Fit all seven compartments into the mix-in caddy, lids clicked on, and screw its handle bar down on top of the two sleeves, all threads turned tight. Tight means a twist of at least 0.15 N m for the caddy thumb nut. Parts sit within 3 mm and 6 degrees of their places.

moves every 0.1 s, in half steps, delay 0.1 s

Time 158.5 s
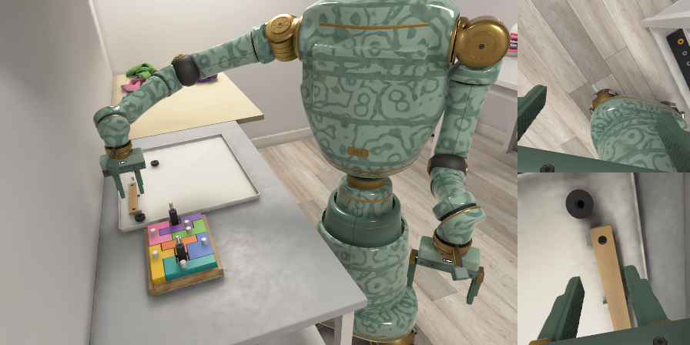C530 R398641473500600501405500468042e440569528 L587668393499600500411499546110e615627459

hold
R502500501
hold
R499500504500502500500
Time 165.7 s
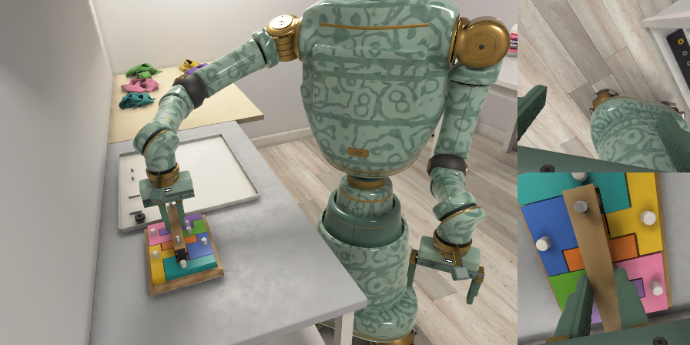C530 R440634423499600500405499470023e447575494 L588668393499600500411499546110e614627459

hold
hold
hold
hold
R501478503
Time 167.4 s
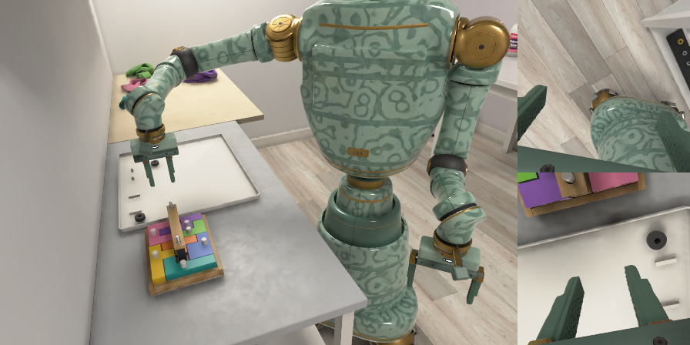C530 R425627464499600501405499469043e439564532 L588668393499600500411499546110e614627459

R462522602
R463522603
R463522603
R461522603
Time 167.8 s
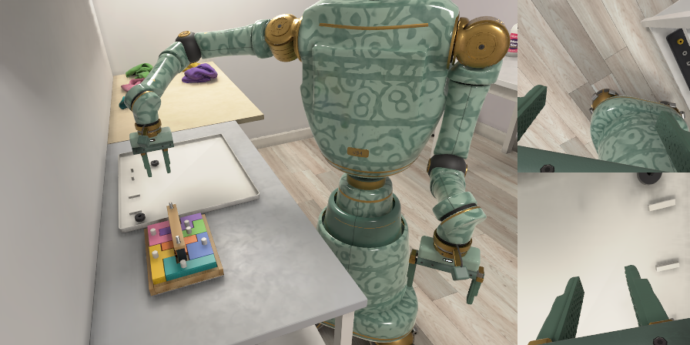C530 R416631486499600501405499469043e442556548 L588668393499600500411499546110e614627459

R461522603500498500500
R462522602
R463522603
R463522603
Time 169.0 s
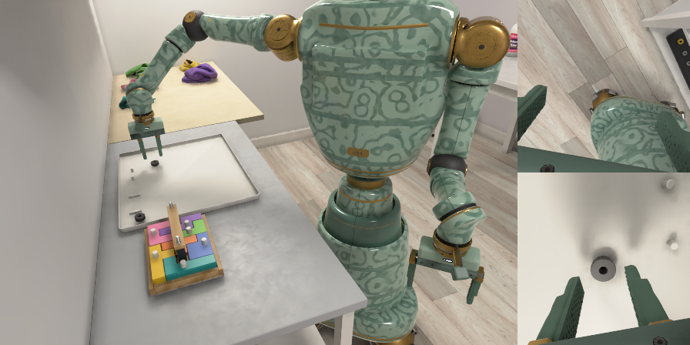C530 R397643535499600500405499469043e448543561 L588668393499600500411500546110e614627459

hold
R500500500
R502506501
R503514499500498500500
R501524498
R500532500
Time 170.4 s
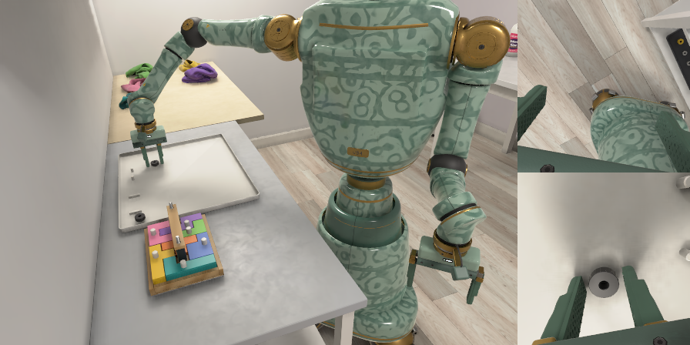C530 R398650535499600501405499468027e446547559 L588668393499600500411500546110e614627459

R500498500
hold
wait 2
R500474500
R501448498
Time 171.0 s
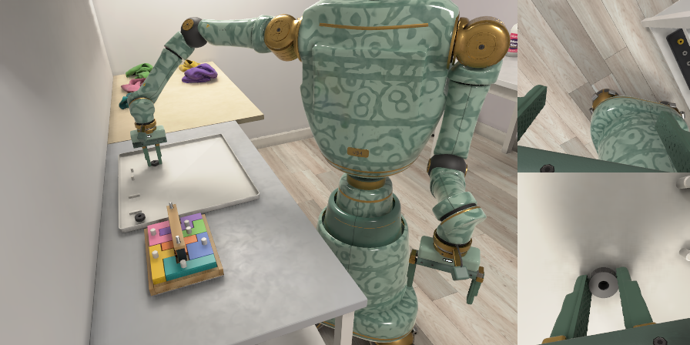C530 R398650535499600501405500468027e446547559 L588668393499600500411500546110e614627459

R506434487500496500500
R511436472501490498500
R521446447501480498500
R530458422500470500500
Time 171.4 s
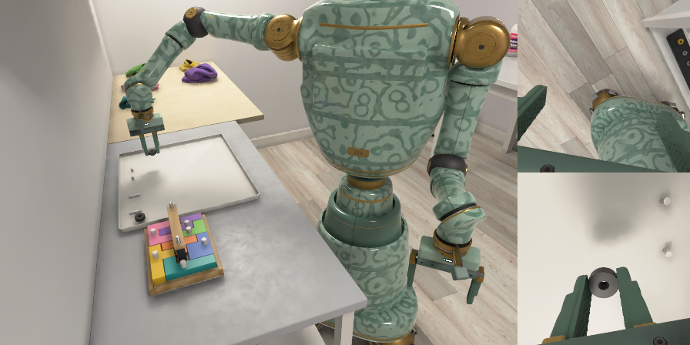C530 R399637531499600501407500463027e449540562 L588668393499600500411500546110e614627459

R536466402500464500500
R540472392501460498500
R541476390501458498500
R540478388498458499500
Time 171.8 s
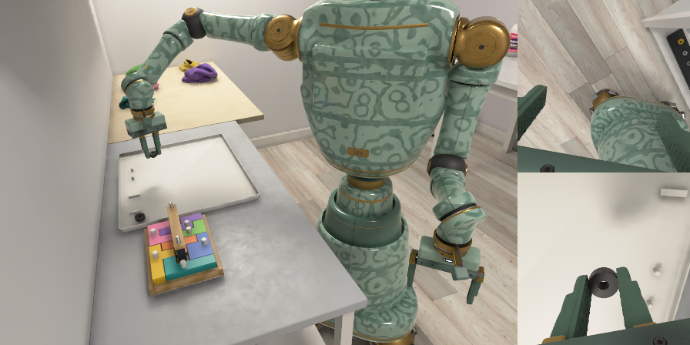C530 R407630510499600502421500439027e447541560 L588668393499600500411500546110e614627459

R539480389498460499500
R542480389500460500500
R542482389500460500500
R539482389500458500500e480562429
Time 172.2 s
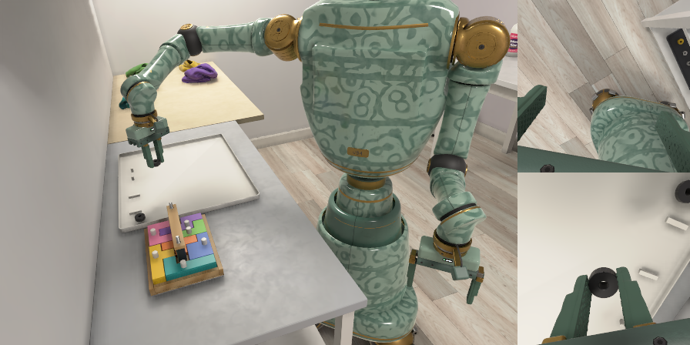C530 R416626486499600501443501418027e443551552 L588668393500600500411500546110e614627459

R538482391500458500500
R540480388500458500500
R541484390500460500500
R540484388498460499500
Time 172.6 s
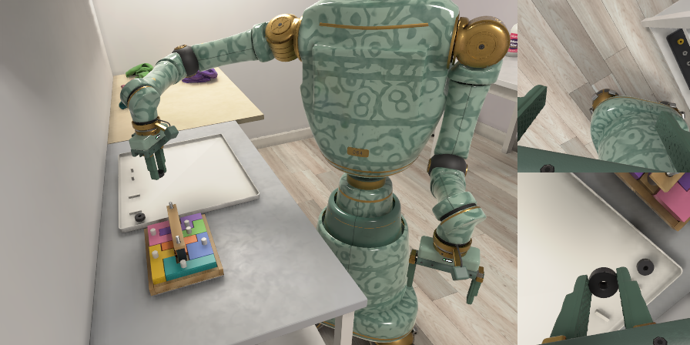C530 R424622463500600501470501405027e439564535 L588668393499600500411500546110e615627459

R542484389498460499500
R541486390499458502500
R541486390499458502500
R541488390500460500500
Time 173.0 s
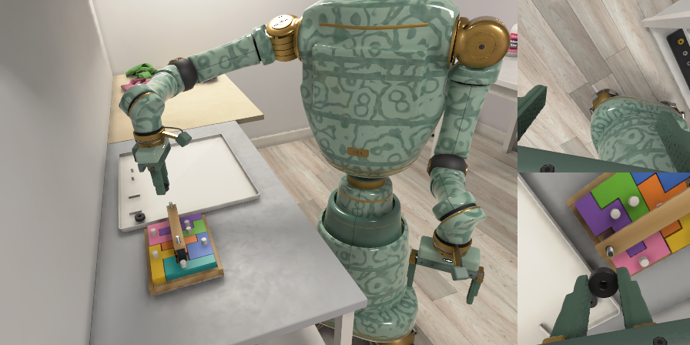C530 R432619439500600501500501400027e440568513 L588668393500600500411500546110e615627459

R542492389498460499500
R541496390497460501500e535482396
R535502403497464501500e538476405
R529508419499468502500e541482419
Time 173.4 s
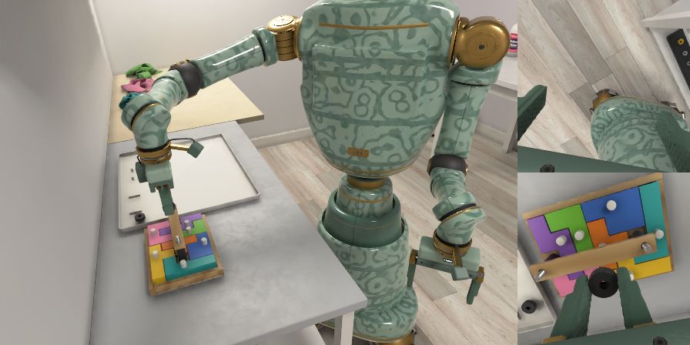C530 R441618416500600501529501404027e446565490 L588668393500600500411500546110e615627459

R521522447497478501500
R513534470498488499500
R502526489
R499510497
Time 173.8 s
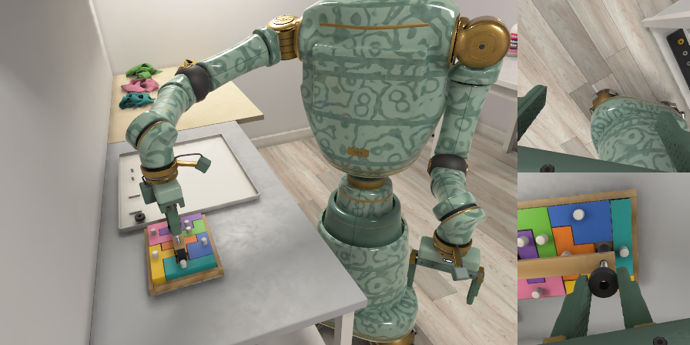C530 R445623405500600501543501409027e453564477 L588668393499600500411500546110e615627459

hold
hold
hold
R502504504499500502500
R504506505
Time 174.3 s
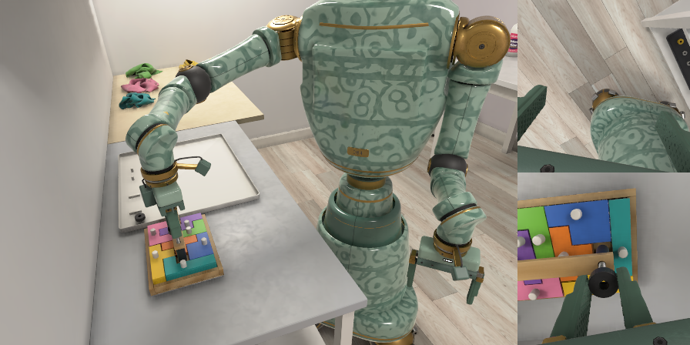C530 R445623405500600501542501409027e454565476 L588668393499600500411499546110e615627459

R502508504
R502510501
R502512501
R500510500
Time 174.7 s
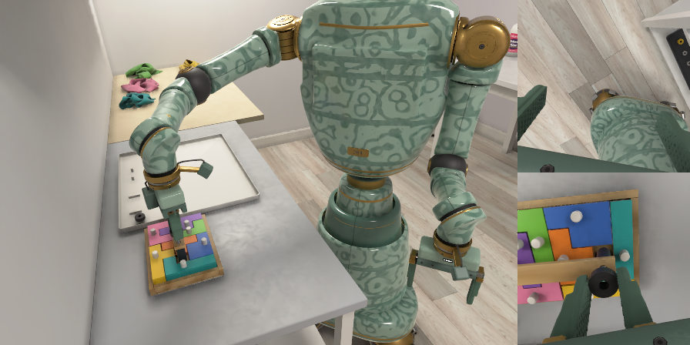C530 R445626406499600500542501409027e454566477 L588668393499600500411499546110e615627459

R500508500
R500508500
R502510501
R502510501
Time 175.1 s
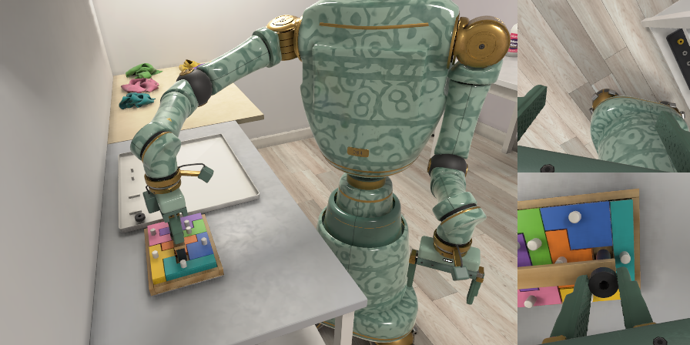C530 R445628406499600500542501409027e454567477 L588668393499600500411499546110e615627459

R502510501
R502510501
hold
R500500500
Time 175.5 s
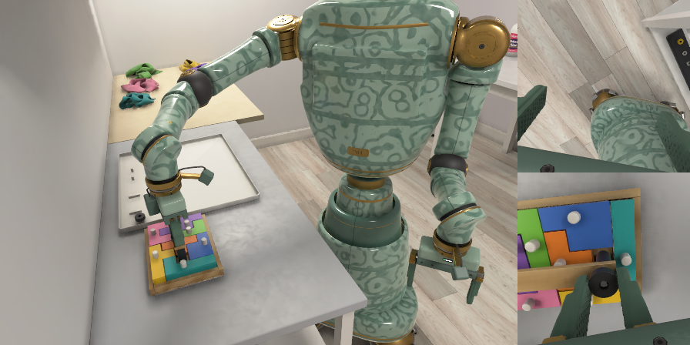C530 R445629406499600500542501409027e454568477 L588668393499600500411499546110e615627459

hold
hold
hold
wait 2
R502500501500546500505
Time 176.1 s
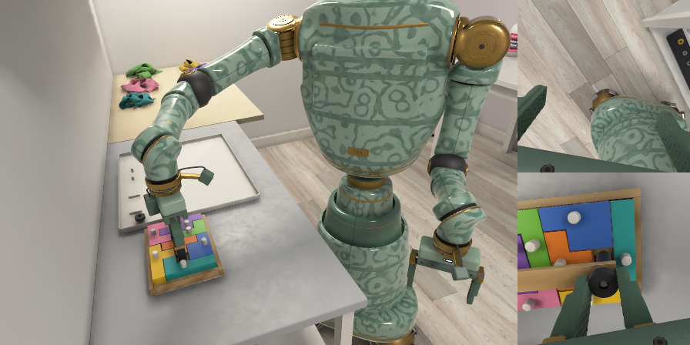C530 R445629406499600500542501409027e454568477 L588668393499600500411500546110e615627459

R502500501500592500500
R502500501498612499500
R502500501498614499500
R502500501500614500500
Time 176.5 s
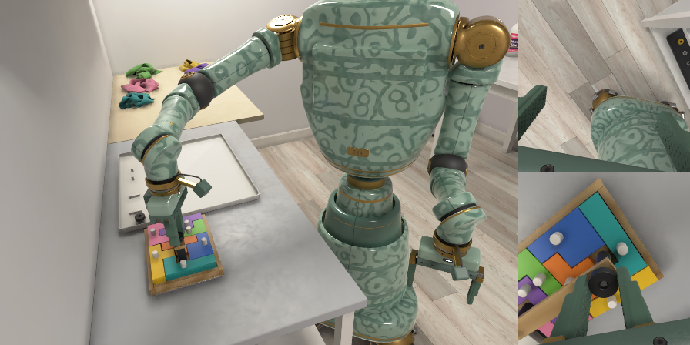C530 R445629406499600500480500402027e455569477 L588668393499600500411500546110e615627459

R502500501500612500500e500500500
R502500501498614499500
R502500501498612499500e499498502
R502500501500612500500
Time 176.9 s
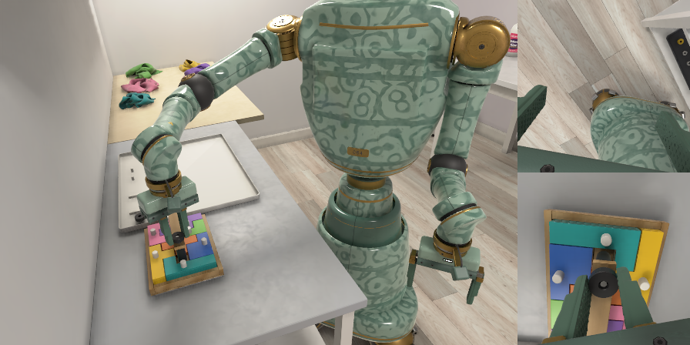C530 R445629406499600500414499449027e455570477 L588668393499600500411499546110e615627459

R502500501500612500500e500498500
R502500501500614500500
R502500501500612500500e499500502
R502500501500614500500
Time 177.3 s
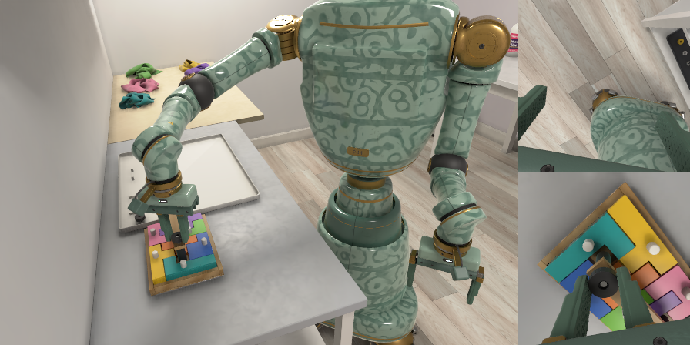C530 R445629406499600500404499529027e455570477 L588668393499600500411500546110e615627459

R502500501500614500500e500500500
R502500501498612499500
R502500501498612499500e498500499
R502500501498614499500
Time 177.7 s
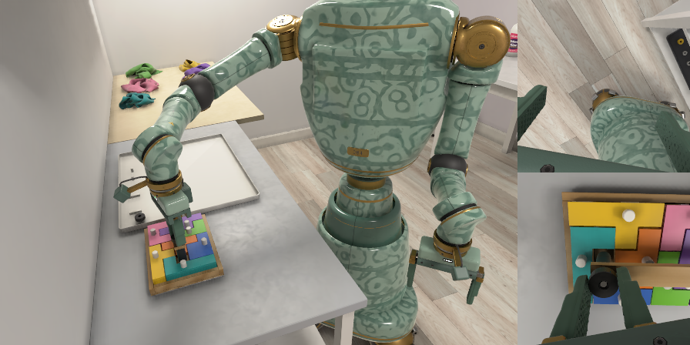C530 R445629406499600500456499590027e455571477 L588668393499600500411500546110e615627459

R502500501500612500500e500498500
R502500501500612500500
R502500501498614499500e498498499
R502500501498614499500
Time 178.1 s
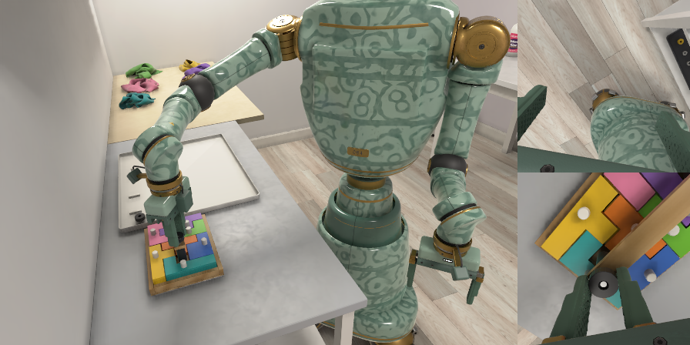C530 R445629406499600500537500593027e455571477 L588668393499600500411500546110e615627459

R502500501498612499500e500500500
R502500501498612499500
R502500501498614499500e500500500
R502500501498614499500
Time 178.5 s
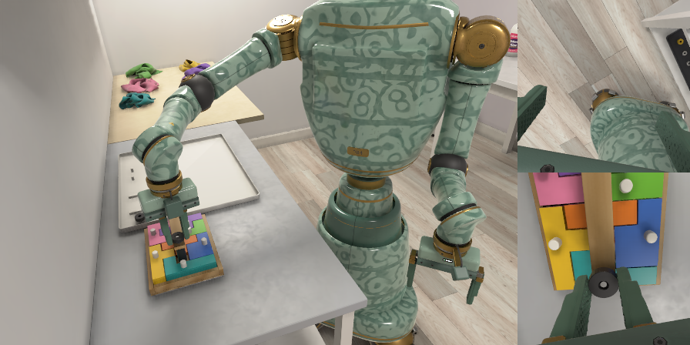C530 R445629406499600500594501535027e455571477 L587668393499600500411499545110e615627459

R502500501499604497500
R502500501501566498500
R502498501500526500500
hold
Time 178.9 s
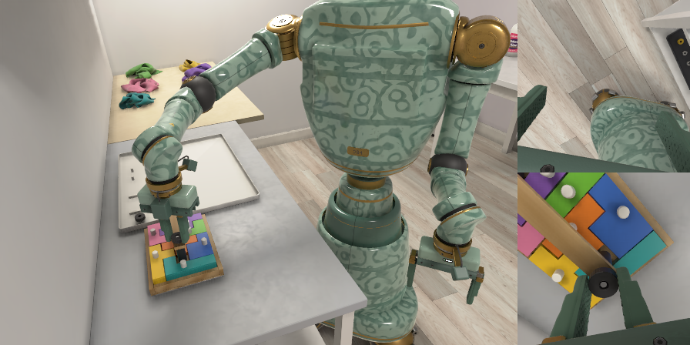C530 R445629406499600500597501475027e456572477 L588668393499600500411500546110e615627459

hold
R502498501500452500510
R502498501500404500500
R500498500500384500500
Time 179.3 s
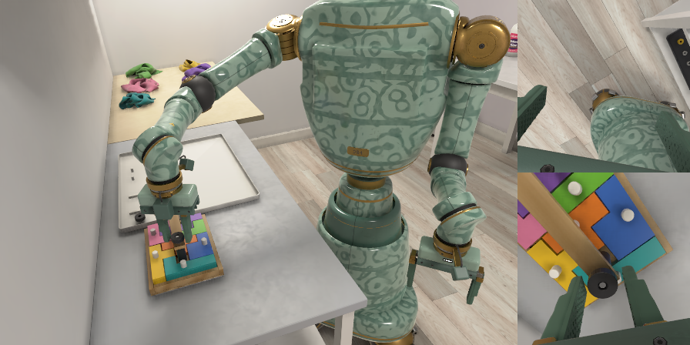C530 R445629406499600500600501497037e455571477 L588668393499600500411500546110e615627459

R500500500502384501500
R500498500502384501500
R499498502500384500500
R499498502500386500500
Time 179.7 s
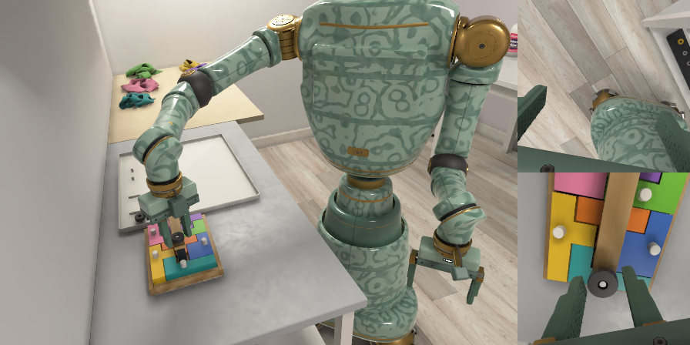C530 R445629405499600501567500574037e455568477 L588668393499600500411499546110e615627459

R502498501500386500500
R501498498500384500500
R500500500500384500500
R502498501500386500500
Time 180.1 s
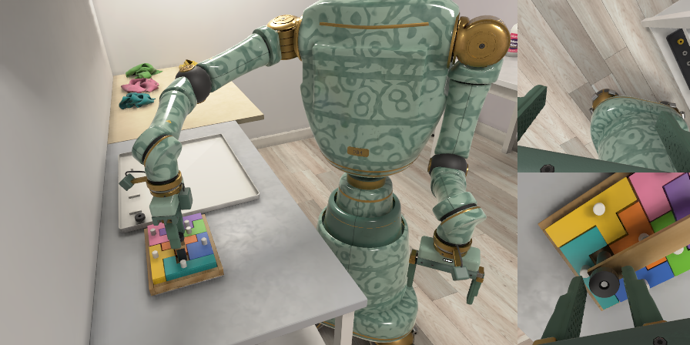C530 R445630405499600500489500599037e454565476 L588668393499600500411499546110e615627459

R502498501499386502500
R500498500499384502500
R499498502500384500500
R499498502502384501500
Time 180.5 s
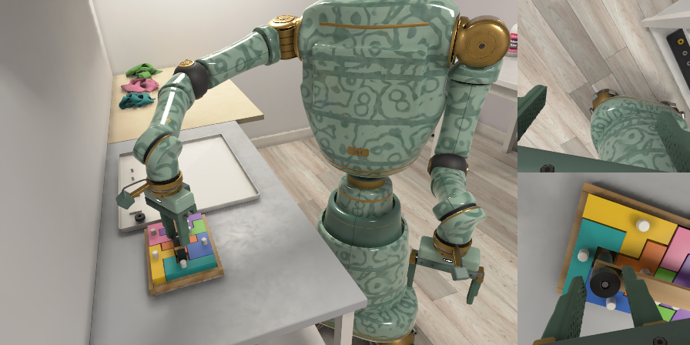C530 R445629406499600500418499557037e453562476 L588668393499600500411499546110e615627459

R500498500502384501500
R502500501500386500500
R502500501500386500500
R500498500500384500500
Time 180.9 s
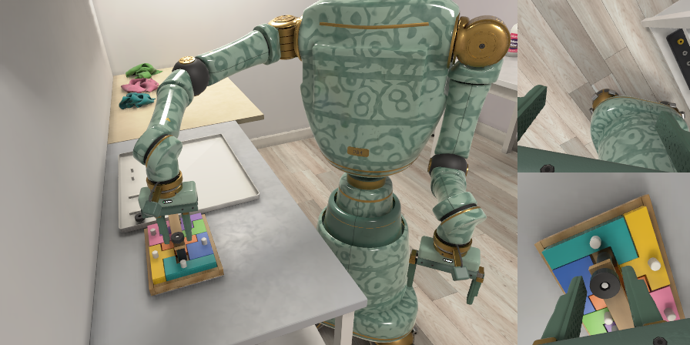C530 R445630406499600500403499476037e453560476 L588668393499600500411499546110e615627459

R500498500500384500500
R502498501500386500500
R502498501502386501500
R500500500502384501500
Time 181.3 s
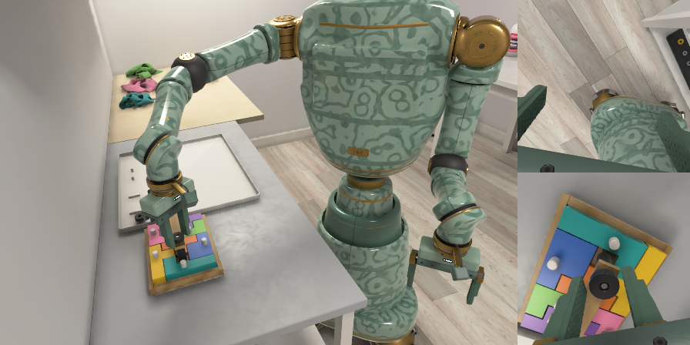C530 R445629406499600500454500411037e453557476 L588668393499600500411499546110e615627459

R500500500500386500500
R500498500500386500500
R501498503500400500485
R502498501500478500500e499506502
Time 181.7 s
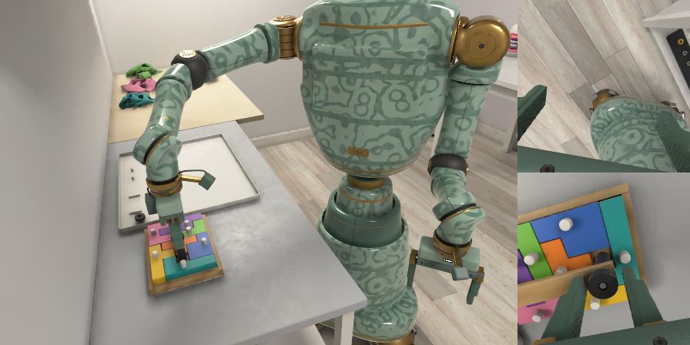C530 R445629406499600500535500406037e453556475 L588668393499600500411500546110e615627459

R502500501500564500500
R500500500500610500500
R500500500500618500500
R500500500498618499500
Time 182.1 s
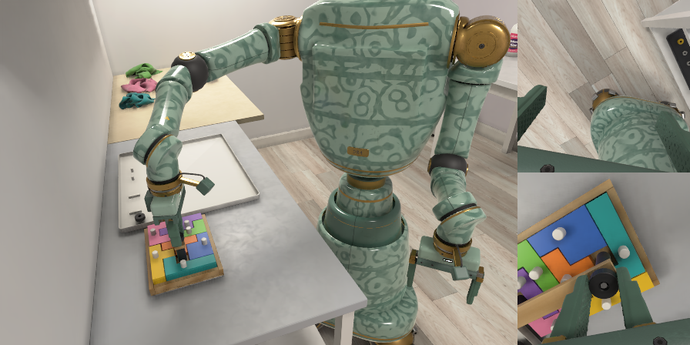C530 R445629406499600500492500400027e453557475 L588668393499600500411499546110e615627459

R502500501498618499500
R502500501498618499500
R502500501498616499500
R502500501498616499500
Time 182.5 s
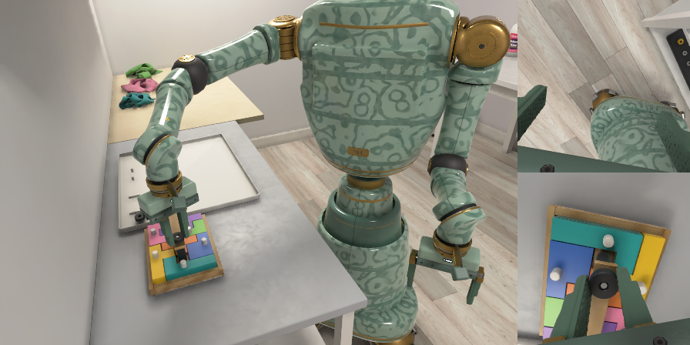C530 R445629406499600500419499442027e453559476 L587668393499600500411499546110e615627459

R502500501500616500500
R502500501500618500500
R502500501498618499500
R502500501498616499500
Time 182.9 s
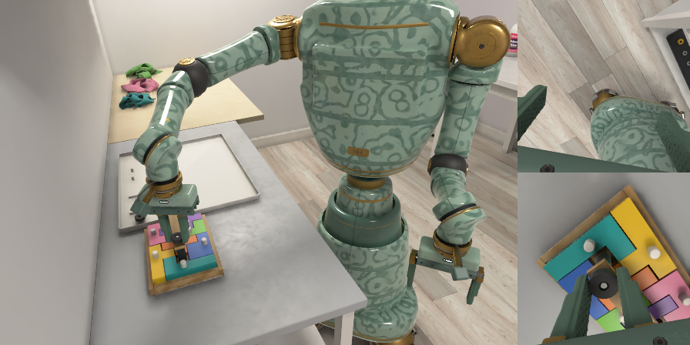C530 R445629406499600500403499524027e453560476 L587668393499600500411499546110e615627459

R502500501498616499500
R503500502499616497500
R503500502499616497500
R503500502498618499500
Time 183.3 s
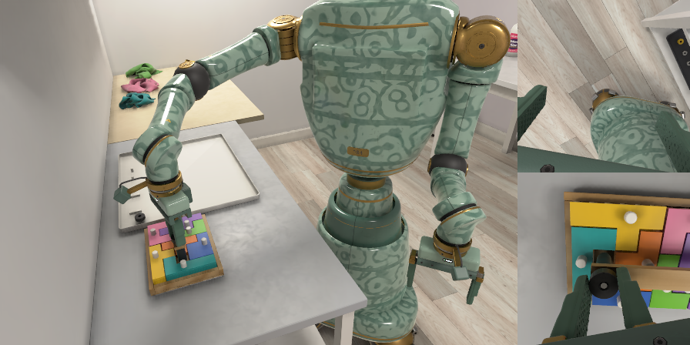C530 R445630406499600500454499589027e453563476 L587668393499600500411500546110e615627459

R502500501498618499500e502522501
R502500501499618497500
R503500499499616497500
R503500499500616500500
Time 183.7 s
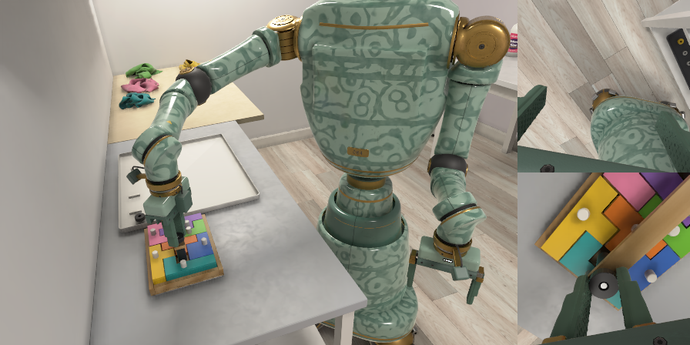C530 R445630406499600500538500593027e454566477 L588668393499600500411500546110e615627459

R503500499500616500500
R503500499498616499500
R503500499498616499500
R502500501498618499500
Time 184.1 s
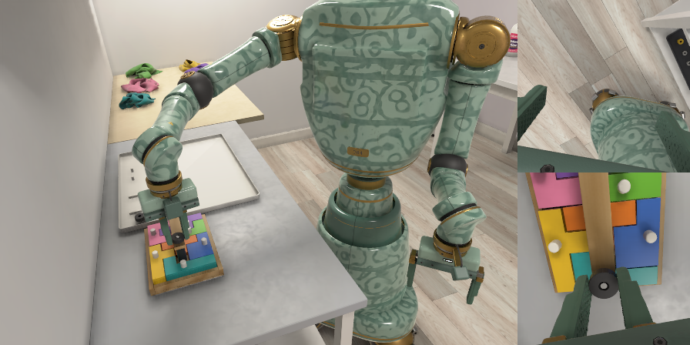C530 R445630406499600500595501532027e454569477 L588668393499600500411499546110e615627459

R502500501498608499500
R500500500498568499500
R500500500500526500500
hold
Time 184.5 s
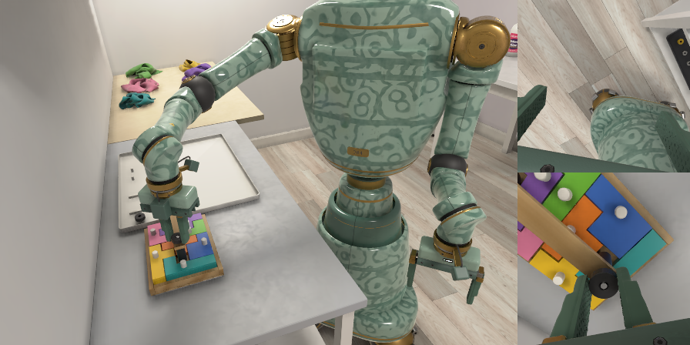C530 R445630406499600500596501471027e455572477 L588668393499600500411499546110e615627459

hold
R500500500500452500510
R500500500500404500500
R500498500500386500500
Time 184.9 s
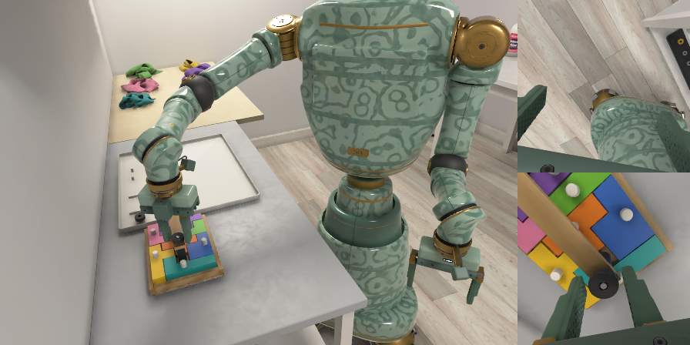C530 R445630406499600500600501493037e455571477 L588668393499600500411499546110e615627459

R502498501500384500500
R502498501500382500500
R500498500500382500500
R500498500502382501500
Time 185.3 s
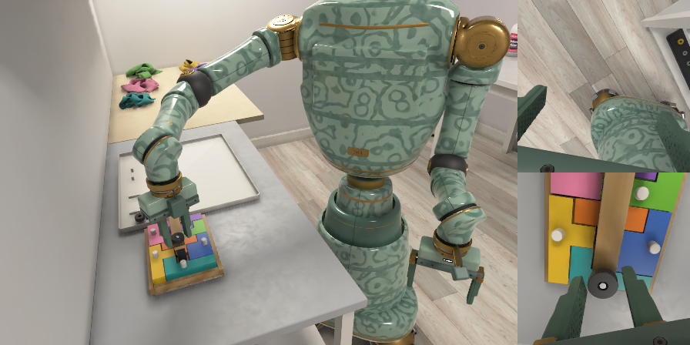C530 R445630406499600500570500571037e454568477 L588668393499600500411500546110e615627459

R500498500501384503500
R503498499500384500500
R502498501500384500500
R500498500500384500500
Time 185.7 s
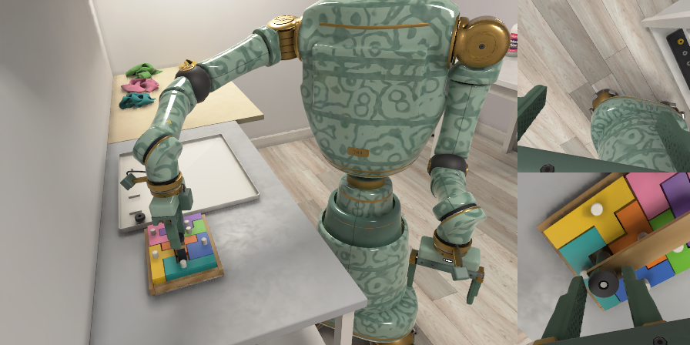C530 R445630406499600500493500600037e454565477 L588668393499600500411500546110e615627459

R500498500500382500500
R500498500500384500500
R501500503500384500500
R501500503500384500500
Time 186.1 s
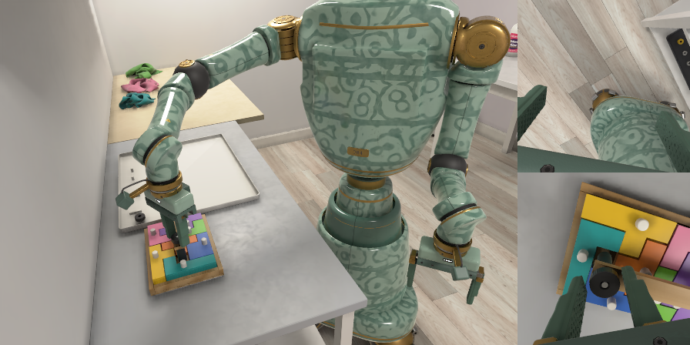C530 R445630406499600500419499559037e453562476 L588668393499600500411499546110e615627459

R500498500500384500500
R500498500500384500500
R500498500499382502500
R502498501500384500500
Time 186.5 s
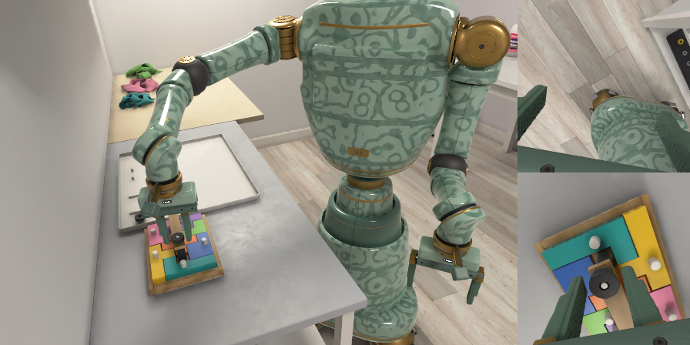C530 R445630406499600500403499478037e453560476 L588668393499600500411499546110e615627459

R500498500502384501500
R500498500502384501500
R502500501500384500500e500500500
R502500501500382500500
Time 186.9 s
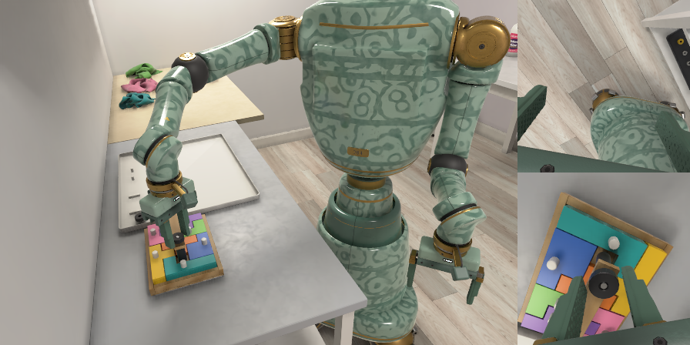C530 R445630406499600500453500412037e453557475 L588668393499600500411499546110e615627459

R500500500500384500500
R500498500500384500500
R502498501502400501486
R502498501500478500500
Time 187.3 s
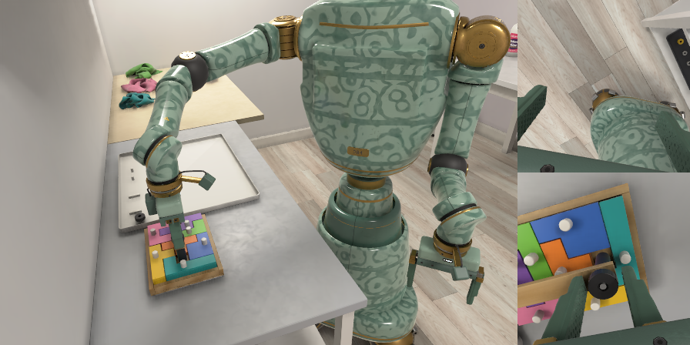C530 R445630406499600500535500406037e453557475 L588668393499600500411499546110e615627459

R500498500500564500500
R500498500500608500500
R500498500500616500500
R500498500498618499500
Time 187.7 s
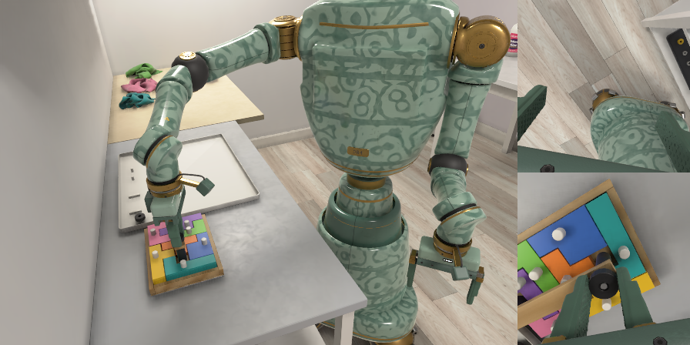C530 R445630406499600501492500400027e453557475 L588668393499600500411500546110e615627459

R502498501498618499500
R502498501498616499500
R502498501500616500500
R502498501500616500500
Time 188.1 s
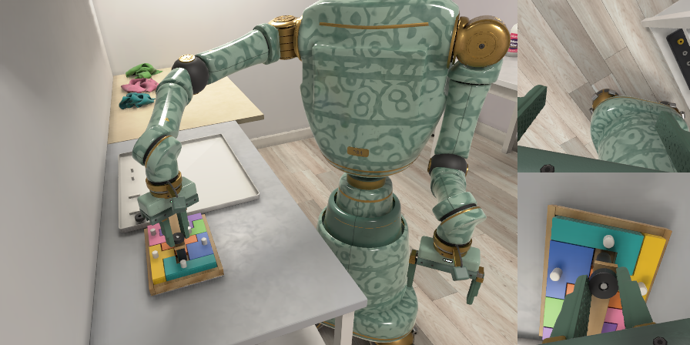C530 R445630406499600500419500441027e453558476 L587668393499600500411500546110e615627459

R502498501500618500500
R502498501500618500500
R502498501500616500500
R502498501498616499500e498518506
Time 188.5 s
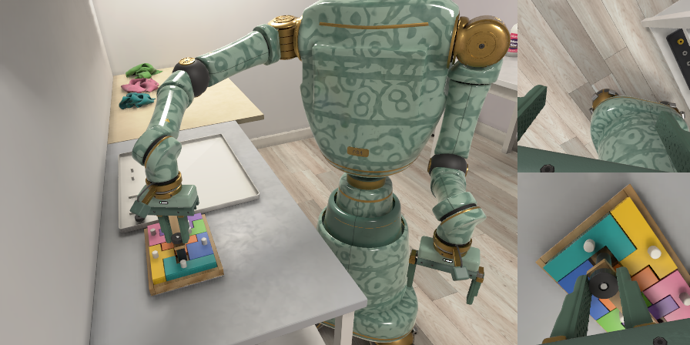C530 R445630406499600501403499523027e453560476 L587668393499600500411500546110e615627459

R502498501497618501500
R502498501500616500500
R502498501500616500500
R502498501498618499500
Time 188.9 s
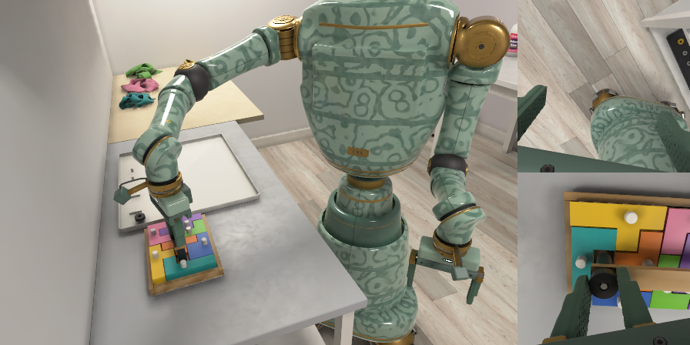C530 R445630406499600500453499589027e453563476 L587668393499600500411500546110e615627459

R502498501498618499500
R502500501498616499500
R502500501498616499500
R503500499498616499500
